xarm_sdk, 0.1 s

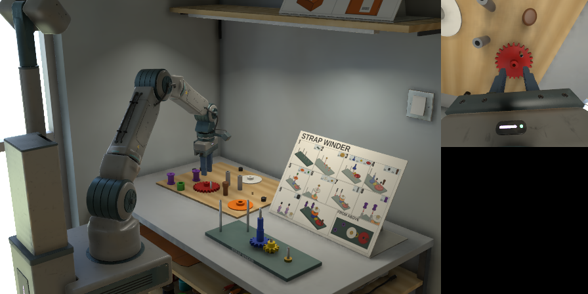R 584 265 81, 0 -1 -100, -88 -47 1, 34. Base. Camera -577 -1307 793, 59 75 -30, 79 -62 -1
arm.set_servo_cartesian([584.3, 265.0, 81.0, 179.7, -0.2, -62.0])
arm.set_gripper_position(262)
base.move(0.0, 0.0, 0.0)

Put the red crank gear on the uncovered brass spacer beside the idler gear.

arm.set_servo_cartesian([584.2, 268.9, 74.0, 179.9, 0.0, -62.0])
base.move(0.1, 0.0, 0.0)
